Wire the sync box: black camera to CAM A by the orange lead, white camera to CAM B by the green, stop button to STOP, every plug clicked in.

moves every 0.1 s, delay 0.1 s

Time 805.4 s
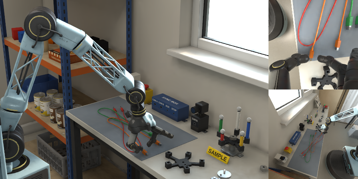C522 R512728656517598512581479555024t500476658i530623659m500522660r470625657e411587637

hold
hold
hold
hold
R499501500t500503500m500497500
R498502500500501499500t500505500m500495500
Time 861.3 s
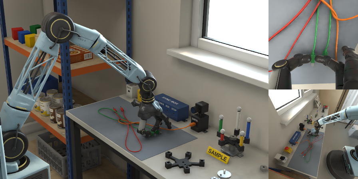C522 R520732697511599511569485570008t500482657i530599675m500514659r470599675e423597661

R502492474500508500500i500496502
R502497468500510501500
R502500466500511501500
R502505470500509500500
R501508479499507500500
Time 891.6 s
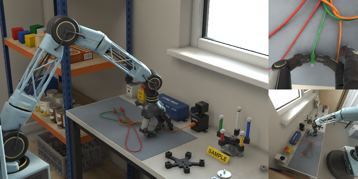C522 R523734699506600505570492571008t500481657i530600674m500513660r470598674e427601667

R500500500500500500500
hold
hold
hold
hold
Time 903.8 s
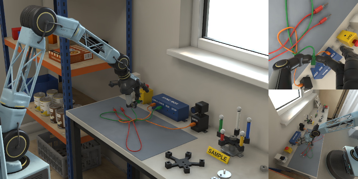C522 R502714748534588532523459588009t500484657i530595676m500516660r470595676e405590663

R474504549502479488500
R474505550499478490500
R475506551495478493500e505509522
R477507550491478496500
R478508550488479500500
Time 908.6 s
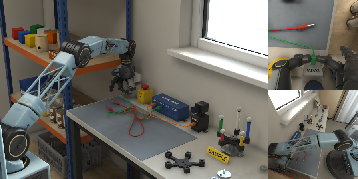C522 R487727814498600501438498579012t500482657i530595676m500517661r470594676e431640715

R492499494501497500500m500501499
R493499495501497500500t500497499m500503499
R495498496501497500500t500496499
R497499498m500502500
Rt500498500i500509496r500509496
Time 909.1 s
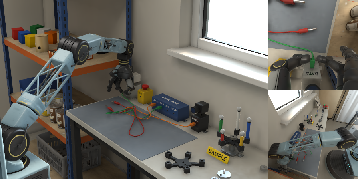C522 R485727812498600502434497575018t500479656i530595676m500520660r470594676e430635712

Rt500499501i500517491r500517491
Ri500517490r500520488
Ri500516489r500516489
Rt500503501i500516488m500497500r500516488
Rt500505501m500495501
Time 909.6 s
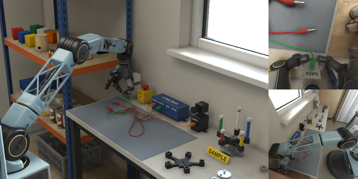C522 R484727812498600502434497575019t500478657i530616664m500520660r470616664e430635712

Rm500495500r500506495
Rt500504500m500495500
Rt500504500m500495500
Rt500499500m500495500
R500500500m500495500
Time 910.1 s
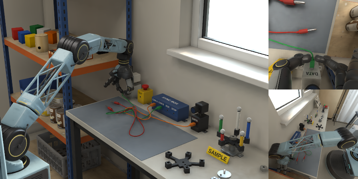C522 R484727812498600502434497575007t500483658i530625657m500513660r470624657e430635712

Rm500495500
Rt500502499i500499501m500498499
Rt500506497i500496503m500494496r500495504
Rt500507497i500492507m500494495r500493506
Ri500492506r500493506
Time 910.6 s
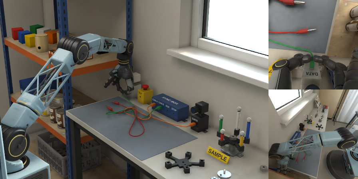C522 R484727812498600502434497575001t500484657i530622659m500507659r470622659e430635712

Ri500492506m500494496r500492506
Rt500508497i500492506m500490495r500492506
Rt500509496i500492505m500488493r500492506
Rt500510495i500492505m500486492r500492505
Rt500511494i500492505m500484490r500492505
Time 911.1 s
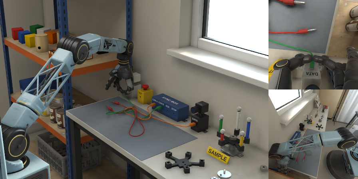C522 R484727812498600502434497575000t500486657i530609669m500508659r470611668e430634712

Rt500512494i500492505m500483489r500493504
R501500501i500492504m500482489r500493504
R502500502
R503500503
R505500504t500512493i500496502r500497501
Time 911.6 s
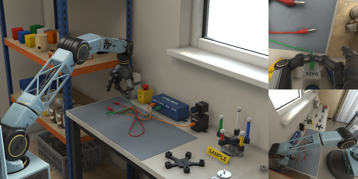C522 R484727812497600502434497575000t500486658i530598675m500508660r470600674e430635712

R506500505
R507500506m500481488r500497501
R508500506r500497501
R507501506
hold
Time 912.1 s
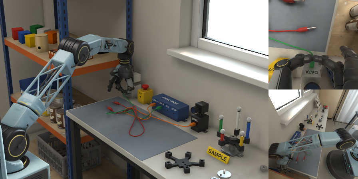C522 R485727813497600502435496576000t500486658i530595677m500507660r470596676e431637713

R508501506
hold
hold
R507501505m500482488
R506501504t500507495i500508496m500489492r500507496
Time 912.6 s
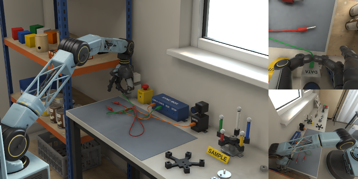C522 R485727813497600502435496576000t500486658i530595677m500507660r470595676e431637713

R505500503t500498498i500517491m500503497r500520489
R503500501t500491500i500528482m500513500r500522487
R501499500t500489501m500515501r500520486
R499499499t500490501i500510492m500514502r500513490
R498497498t500493501i500505496m500506501
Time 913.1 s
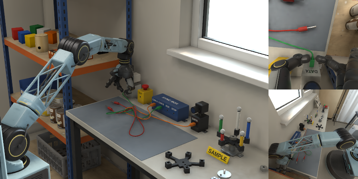C522 R485726813498600503435497576018t500478658i530621660m500519660r470619661e431636713

R498493497t500498500i500504496m500501500
R499485496i500504496
R502479492t500501500i500502498
R505470486
R508465480501499500500t500501500
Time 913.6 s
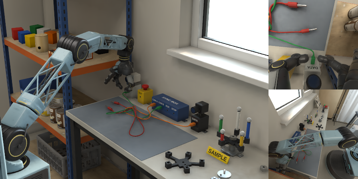C522 R485720811498600503434497575024t500475658i530625657m500522660r470625657e430633711

R507465476503497498500
R506468474506493495500
R502475477510489491500
R498483481513486488500
R495491486514483486500e475458458
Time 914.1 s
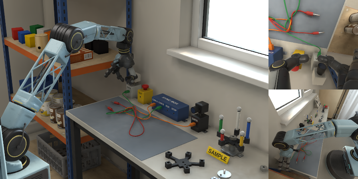C522 R488705800506599513426495567024t500475658i530625656m500522660r470625657e426617696

R494495488515482484500
R493498490513480483500
R492499490512480482500
R492502492509479482500
R492503493506478482500
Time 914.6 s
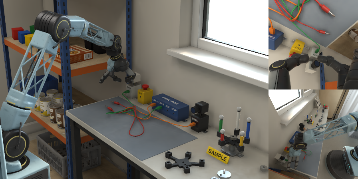C522 R485703795524589539408507539024t500475658i530625657m500522660r470625657e415600677

R492505494502477482500
R491507495499477483500
R492509495495477485500
R492509496491477488500
R493510496487477491500
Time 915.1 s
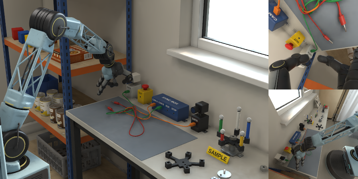C522 R481706792530582549406535500024t500475658i530625657m500522660r470625657e413595669

R493511498485477494500
R494513499483478497500
R495514499481479500500
R496514500479480503500
R497515501479481505500
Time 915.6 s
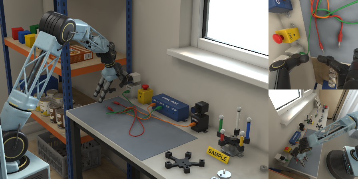C522 R478713791520592534418535455024t500475658i530625657m500522660r470625657e421599670

R497518502479481507500
R497519502479482509500
R499519502481485509500
R499518502484488508500
R499514501489492506500
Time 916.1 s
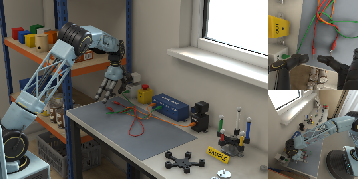C522 R476721791501600505434504425024t500476658i530625657m500522660r470625657e436615684

R499510501493495504500
R500504500
R500501500499499500500
hold
hold
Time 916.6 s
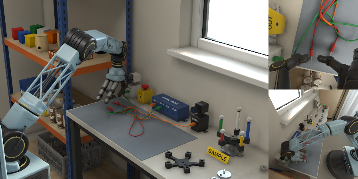C522 R476725791497600496440495420024t500476658i530625657m500522660r470625657e440622690

hold
R503502499
R505505499500499500500
R509511498
R510514497500499500500
R509516497500499500500
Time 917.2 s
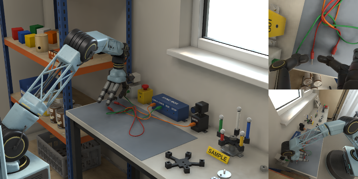C522 R478728791497600496440494420024t500476658i530625657m500522660r470625657e441624691

R505516498
R502515499
R501512499
R500507499
R500505500
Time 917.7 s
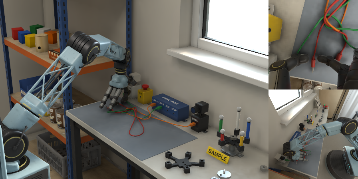C522 R480735790497600496441495419024t500475658i530625657m500522660r470625657e444626691

hold
hold
hold
Rt500501501m500498500
Rt500504500m500495500
Rm500495500
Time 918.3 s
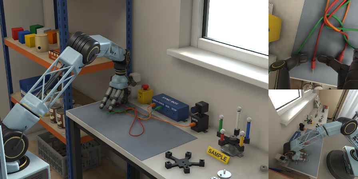C522 R480735790497600496441495419023t500476658i530625657m500522660r470625657e444627691

Rt500505500m500495500
Rm500495500
Rt500504500m500495500
Rt500504500m500495500
Rt500504500m500495500
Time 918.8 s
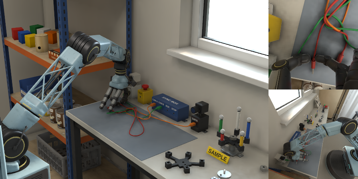C522 R480735790497600496441495419011t500480658i530625657m500514660r470625657e444627691

Rt500504500m500495500
Rt500505500m500495500
Rt500505500m500495500
Rt500500499m500499499
Rt500503498i500497503m500494496r500498501
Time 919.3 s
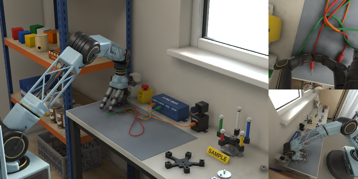C522 R480735790497600496441495419001t500485659i530625657m500509661r470625657e444627691

Rt500504498i500494505m500493496r500497503
Rr500497503
Rr500494505
Ri500496503r500497502
hold
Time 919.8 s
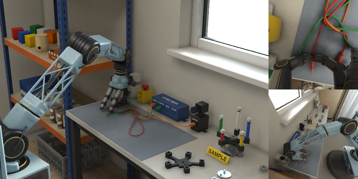C522 R480735790497600496441495419000t500485658i530619661m500508660r470621661e444627691

hold
R500499500
R500496500
R500491500
R500487500
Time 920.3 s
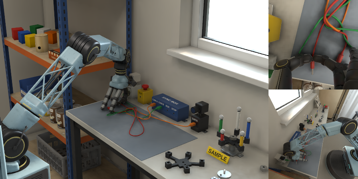C522 R480735790497600496441495419000t500485658i530616664m500508660r470614666e444627691

R500483500
R500481500
R500483500
R499488500
R500494500
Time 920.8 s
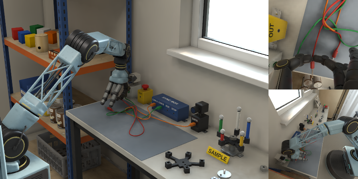C522 R480727790497600496441495419000t500485658i530616664m500508661r470614666e442624690

hold
hold
hold
hold
R499496500501501500500
R499492499503503499500
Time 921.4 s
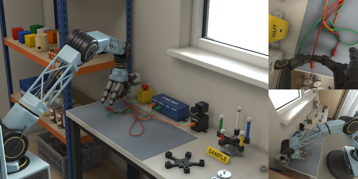C522 R480726790497600496441495419000t500485658i530616664m500508661r470614666e442624690

R499486497507506497500e488479484
R499484496511510495500
R499483495516514494500
R499484493520516494500
R499486492522517495500
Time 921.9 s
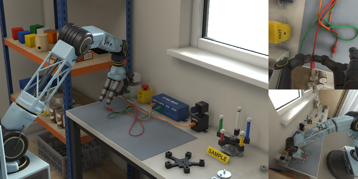C522 R480720789503599510431509428000t500485658i530616664m500508661r470614666e436613681

R499488492522518497500
R500491492522519500500
R500493491521519502500
R500494491520519505500
R500496492518519508500
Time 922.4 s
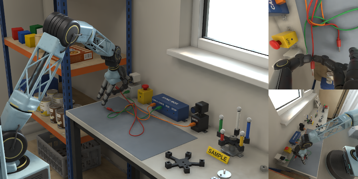C522 R480714786516589542414533462000t500485658i530616664m500508661r470614666e425599664

R502498492516519512500
R502499492513519516500
R503500493509518519500
R503501494504518520500
R504503496500517522500
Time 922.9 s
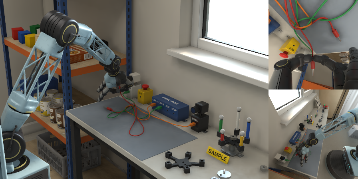C522 R481713782515580558402518500000t500485658i530616664m500508661r470614666e427597654

R504504497497517522500
R506505496494516523500
R504505498492516522500
R506506499490516522500
R506507500488516521500
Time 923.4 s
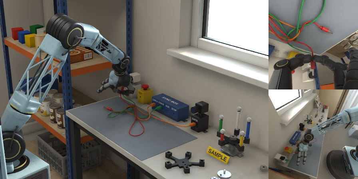C522 R483715780499586551406481530000t500485658i530616664m500508661r470614666e432600657

R507508500487515520500
R508510501486515519500
R509513502485515518500
R509514504485515516500
R509515505487512513500
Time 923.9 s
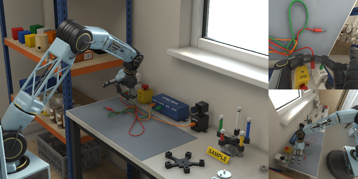C522 R486719780480592534429462560000t500485658i530616664m500508661r470614666e439610670

R509513505490509510500
R507511504494506506500
R505507503
hold
R501501500500500500500
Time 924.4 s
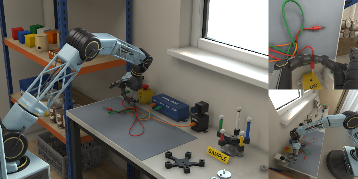C522 R489725782470592524445463575000t500485658i530616664m500508661r470614666e445619679

hold
R500500500
hold
R501500501
R502500502500501500500
R505500503500502500500
R507499504
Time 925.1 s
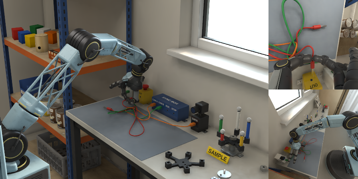C522 R490726783470592524445463575000t500485658i530616664m500508661r470614666e446620680

R508499504501501499500
R505500504501501499500
R503499502
Re498501504
hold
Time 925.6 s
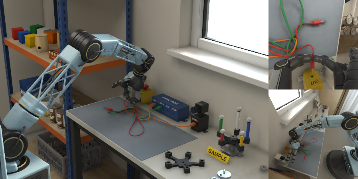C522 R493725784471592526447463576000t500485658i530616664m500508661r470614666e447621680

hold
R500500500
hold
R501500501
R503500501
R505500502
R505501502
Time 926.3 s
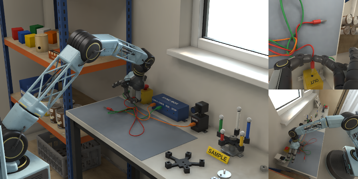C522 R493725785472592526447463576000t500485658i530616664m500508661r470614666e447622681

R504502503
R503503503
R503503504
R502503504
R502503504
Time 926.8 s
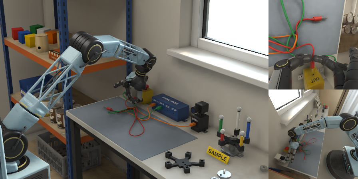C522 R495726786471592526447463576000t500485658i530616664m500508661r470614666e448624682

R502502503
R503501502
R503500502
hold
hold
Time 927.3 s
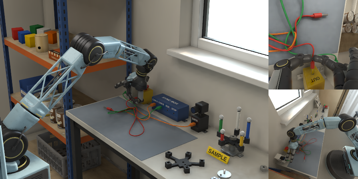C522 R497727788472592526447463576000t500485658i530616664m500508661r470614666e449626684

hold
hold
R500499501
hold
R502498503
R503499504
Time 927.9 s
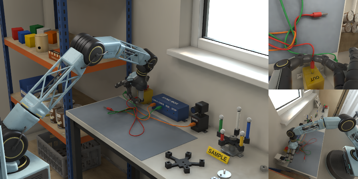C522 R497727788472592526447463576000t500485658i530616664m500508661r470614666e449626684

R504499505500499500500
R505499504500498500500
R506499504501496499500
R507500505501493498500
R506500505502491498500t500504497i500498502m500493496r500505496
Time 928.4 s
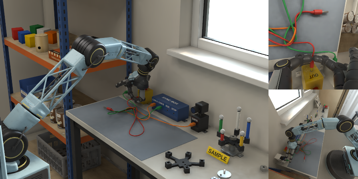C522 R499727790471592525443463573000t500485658i530616664m500508661r470614666e450629686

R506500506502491497500t500505497i500497502m500492496r500504497
R507499507502492497500i500496503m500492495r500503498
R508499508502493497500
R509500509503495497500t500507496i500496502m500490494r500500499
R508500508
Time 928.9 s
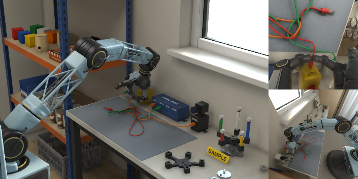C522 R500727791472593523432464564000t500485658i530612667m500508660r470614666e452631687

R507500508502499498500i500496502m500488493r500499500
Rt500508496i500497502r500496502
R506499508t500509495i500497502m500487492r500496503
R505499507i500497502m500486492r500496503
Ri500497502m500485491r500496502
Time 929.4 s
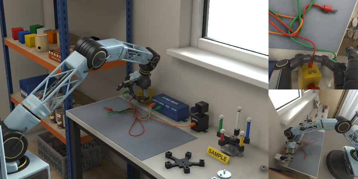C522 R501727792473593524431464562000t500485658i530607670m500508660r470607670e452632687

R500500501500500500500t500510494i500496502
Rt500511494i500496502m500484490r500497501
Rt500511493i500496502m500483489r500497502
hold
Rt500512493i500497502m500482489r500496502
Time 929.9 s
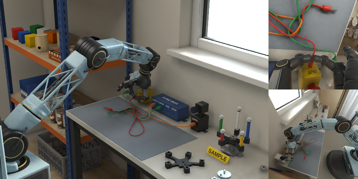C522 R501727792473593524431464563000t500485659i530601673m500507660r470602673e452631687

Ri500496502m500481488r500496502
R500500500500500500500t500513492i500496502m500481487r500496502
hold
Ri500497501r500497501
hold
Ri500499500m500482488r500499500
R499500501500497500500t500506495i500510495m500491493r500510495
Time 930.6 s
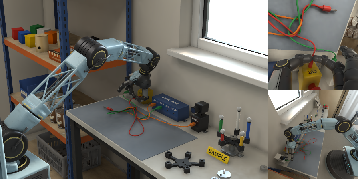C522 R501727792473593524432464564000t500485659i530595676m500507660r470595676e452631687

R499499502500496500500t500497498i500522487m500506498r500517491
R498499501500495500500t500491500i500522487m500515500r500522487
R498497501500496499500t500490500i500516489m500516500r500516489
R498493500500497500500t500491500i500510492m500511501r500509493
R498488499501498499500t500496500i500507494r500509492
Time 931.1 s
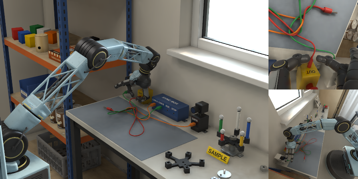C522 R501726792472593523428464559020t500477658i530619661m500520660r470617663e452632687

R498482497503497498500t500499500m500501500r500507494
R495478496505495495500t500501500r500505496
R493476496508493491500
R491478495511490487500
R490482493514488483500
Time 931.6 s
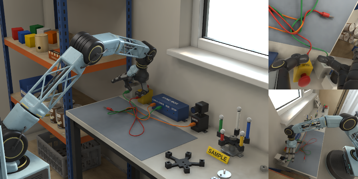C522 R498717791478593528420466550024t500475657i530624657m500523660r470625656e449624682

R488486492516486481500
R486489490515485479500
R486492490514485478500
R484494490512485478500
R483496489510485477500
